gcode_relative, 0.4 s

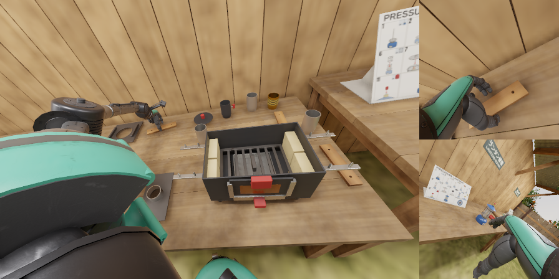R 479 -441 414, 46 1 -89, 89 0 46, 96, tips 16 -13 123, 24 106 124, 6 106 126, -10 40 66, -21 39 59. L 387 819 26, 2 0 -100, -52 -85 -1, 54, tips 15 -12 124, 24 -81 125, 6 -81 125, -10 -41 65, -22 -39 59. Base. Head 46 34. Camera 171 63 528, 41 59 -69, 69 -70 -18

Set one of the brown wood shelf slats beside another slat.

T2 G91 G1 X0.1 Y-0.3 Z-8.8 A0.0 B0.0 C0.0 S53.8
T2 M100 (thumb) 0.9 0.1 0.0
